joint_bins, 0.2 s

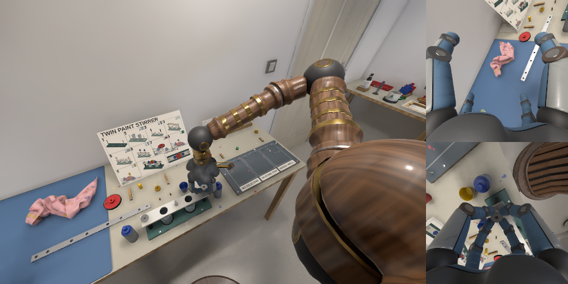R joints 53 101 -109 136 84 -69 -22, 472 -194 136, 0 0 -100, -26 97 0, 22, tips 0 -22 178, 21 -1 178, 0 20 178, -21 0 178. L joints 105 53 -65 115 -80 79 -119, 556 537 310, 66 -53 -54, -56 -82 12, 195, tips 0 110 179, 110 0 179, 0 -110 179, -110 0 179. Torso joints 341. Base. Camera 108 -38 771, 64 -35 -68, -48 -88 0

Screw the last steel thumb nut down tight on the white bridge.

128 127 126 128 126 128 128 9 128 128 128 128 128 128 128 128 128 128 128 128 128 128 128 128 128 128 128 255 128 128 128 128 128 128 128 128 128 128 128 128 128 128 128 128
